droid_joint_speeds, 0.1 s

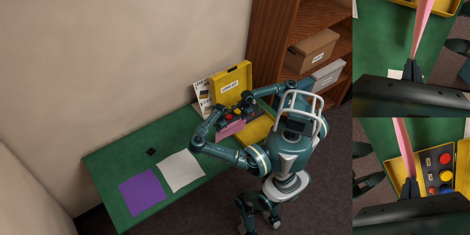R joints 91 22 -85 100 92 -94 -10, 422 -34 196, 0 1 -100, 100 -2 0, 2. L joints 102 44 -99 109 98 -88 -26, 428 170 195, -1 2 -100, -100 0 1, 2. Torso joints 434. Base. Camera -501 921 1764, 58 -28 -77, -51 -86 -7

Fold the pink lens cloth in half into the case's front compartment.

[-0.04, 0.47, 0.04, 0.22, -0.01, -0.04, -0.25, 1.00, -0.08, -0.48, 0.08, -0.22, 0.01, 0.02, 0.27, 1.00, 0.003, 0.000, 0.000, 0.00]
